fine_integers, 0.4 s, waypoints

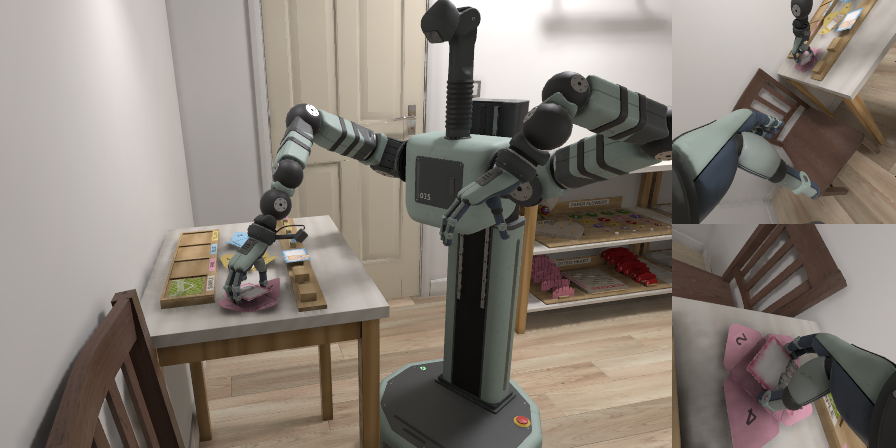R 627 -117 15, 0 0 -100, 100 7 0, 54, tips 13 6 104, 20 73 105, 5 72 105, -8 34 55. L 436 305 202, -1 0 -100, -77 64 0, 81, tips 13 10 103, 18 -89 104, 3 -89 105, -11 -90 102. Base. Camera 1106 718 476, -63 -71 -31, -74 67 -3
62703,-11689,1533,21427,22926,-43,5351,1262,635,10432,2042,7271,10508,542,7222,10534,-847,3400,5464,43612,30499,20184,13326,-28359,-22,8060,1261,1030,10331,1774,-8900,10427,338,-8949,10526,-1055,-9013,10209,0,0,0

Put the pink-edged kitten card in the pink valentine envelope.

62744,-11661,1720,21433,22929,-49,5466,1262,533,10432,2042,7371,10508,518,7244,10531,-846,3400,5429,43631,30510,20172,13327,-28361,-18,8060,1261,1029,10332,1774,-8900,10427,338,-8949,10526,-1055,-9013,10209,2,-4,0
